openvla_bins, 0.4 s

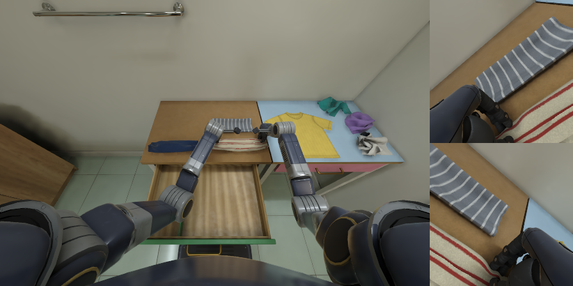R 265 -27 819, 0 58 81, -1 -81 58, 7, tips 14 28 124, 25 50 126, 6 50 126, -10 41 66, -21 39 59. L 14 -26 819, 1 58 82, 0 82 -58, 10, tips 15 -26 124, 24 -50 126, 7 -51 126, -10 -40 66, -21 -39 60. Base. Head 0 54. Camera 1448, 0 -58 -81

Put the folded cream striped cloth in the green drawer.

128 128 128 128 128 128 0 129 138 125 126 125 127 128 125 127 128 128 126 129 128 126 128 128 128 128 128 128 0 128 119 126 127 130 127 127 130 127 128 128 126 129 127 125 128 128 128 128 128
